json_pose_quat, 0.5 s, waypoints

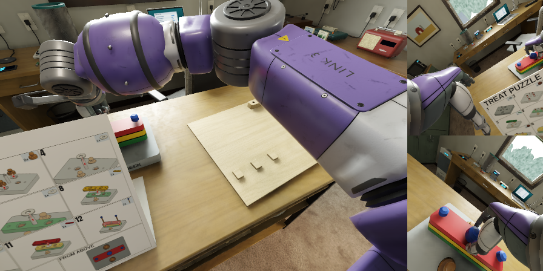R 629 56 119, -1 0 -100, 100 4 -1, 27, tips 15 18 124, 15 76 125, 6 44 74, -10 40 66. L 453 398 348, 0 0 -100, -100 0 0, 96, tips 15 12 123, 21 -106 124, 4 -106 125, -13 -107 122. Base. Head -27 45. Camera 179 -37 440, 62 -32 -71, -46 -89 0
{"right": {"position": [0.629, 0.056, 0.119], "rotation": [0.001, -0.692, -0.722, 0.004], "gripper": 0.027, "thumb": [0.015, 0.018, 0.124], "index": [0.015, 0.076, 0.125], "middle": [0.006, 0.044, 0.074], "ring": [-0.010, 0.040, 0.066]}, "left": {"position": [0.453, 0.398, 0.348], "rotation": [0.001, 0.707, -0.707, 0.000], "gripper": 0.096, "thumb": [0.015, 0.012, 0.123], "index": [0.021, -0.106, 0.124], "middle": [0.004, -0.106, 0.125], "ring": [-0.013, -0.107, 0.122]}, "base": [0.000, 0.000, 0.000], "head": [-0.477, 0.793]}

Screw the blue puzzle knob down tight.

{"right": {"position": [0.628, 0.057, 0.119], "rotation": [-0.001, -0.421, -0.907, 0.003]}}
